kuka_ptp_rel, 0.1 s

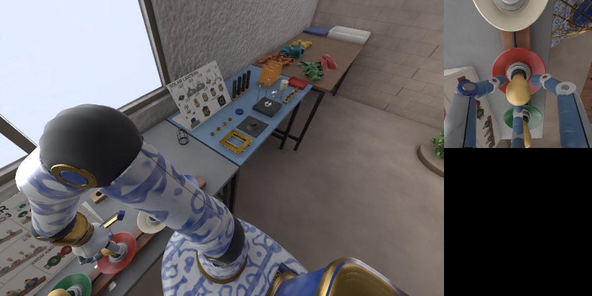R joints -27 20 10 125 -6 35 -102, 358 215 952, 1 0 -100, -81 58 -1, 50, tips 0 -33 147, 29 17 147, -28 17 147. Torso joints 580. Base. Camera -12 90 1601, 40 -51 -76, -78 -62 0

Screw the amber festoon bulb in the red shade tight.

PTP_REL {A1 2.23, A2 0.56, A3 2.71, A4 -0.45, A5 -1.96, A6 0.74, A7 -9.76}
GRIP(49.4)
